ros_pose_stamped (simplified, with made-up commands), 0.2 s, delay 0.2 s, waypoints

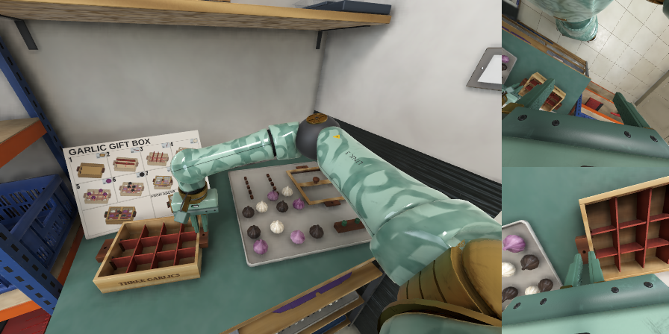R 541 -193 95, 2 -1 -100, 50 86 0, 13. L 311 155 417, 0 0 -100, 0 100 0, 110. Base. Head -40 32. Camera 160 -58 534, 65 -55 -53, -65 -76 0
right_pose: {position: {x: 0.5413, y: -0.1928, z: 0.0952}, orientation: {x: 0.261, y: 0.965, z: -0.001, w: 0.010}}
right_gripper: {position: 0.0127}
left_pose: {position: {x: 0.3109, y: 0.1551, z: 0.4168}, orientation: {x: 0.001, y: -1.000, z: 0.001, w: 0.001}}
left_gripper: {position: 0.1100}
base: {forward: 0.0000, left: 0.0000, turn_left: 0.000}
head: {pan: -0.701, tilt: 0.555}

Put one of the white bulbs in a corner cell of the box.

right_pose: {position: {x: 0.5105, y: -0.2409, z: 0.0987}, orientation: {x: 0.261, y: 0.965, z: -0.003, w: 0.007}}
left_pose: {position: {x: 0.3105, y: 0.1547, z: 0.4168}, orientation: {x: 0.001, y: -1.000, z: 0.001, w: 0.001}}
base: {forward: 0.0000, left: 0.0001, turn_left: 0.000}
head: {pan: -0.696, tilt: 0.558}
